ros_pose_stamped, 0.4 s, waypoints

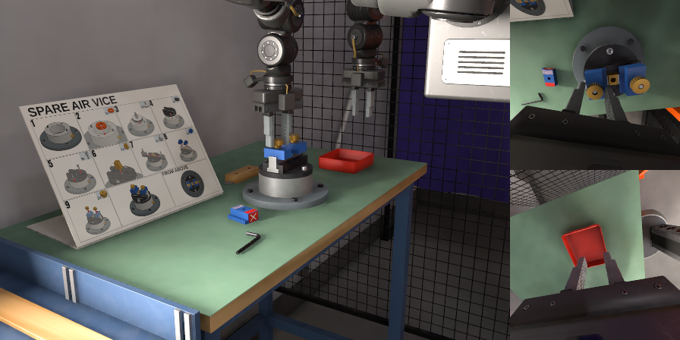R 437 -342 161, 0 0 -100, -99 12 0, 32. L 500 35 147, 0 1 -100, -40 -92 -1, 35. Base. Camera -113 1111 427, 51 -81 -27, -85 -53 -2
right_pose: {position: {x: 0.4375, y: -0.3424, z: 0.1609}, orientation: {x: 0.664, y: -0.748, z: 0.001, w: 0.001}}
right_gripper: {position: 0.0321}
left_pose: {position: {x: 0.4998, y: 0.0353, z: 0.1467}, orientation: {x: -0.979, y: 0.203, z: -0.002, w: 0.003}}
left_gripper: {position: 0.0354}
base: {forward: 0.0000, left: 0.0000, turn_left: 0.000}

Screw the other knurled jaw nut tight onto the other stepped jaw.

right_pose: {position: {x: 0.4374, y: -0.3421, z: 0.1609}, orientation: {x: 0.664, y: -0.748, z: 0.000, w: 0.002}}
left_pose: {position: {x: 0.4997, y: 0.0349, z: 0.1464}, orientation: {x: -0.979, y: 0.203, z: -0.002, w: 0.003}}
left_gripper: {position: 0.0124}
base: {forward: -0.0002, left: 0.0000, turn_left: 0.000}
